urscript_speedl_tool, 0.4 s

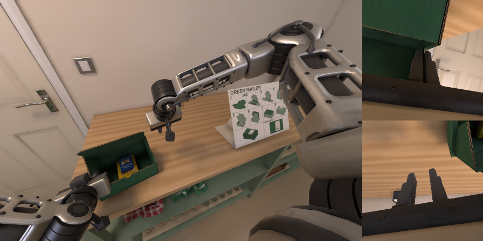R -70 309 378, -14 88 44, -88 9 -47, 24. L -294 389 222, -43 50 75, -86 2 -50, 2. Base. Head -29 35. Camera 485, 0 58 81, 100 0 0

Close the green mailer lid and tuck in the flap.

speedl(in_tool([-0.085, 0.111, -0.078, -0.18, 0.33, -1.24]), a=5) # right
rq_move(178) # right
speedl(in_tool([0.000, 0.000, 0.000, 0.00, 0.00, 0.00]), a=5) # left
rq_move(255) # left
set_base([0.000, 0.000, 0.000])
set_head([0.00, 0.00])
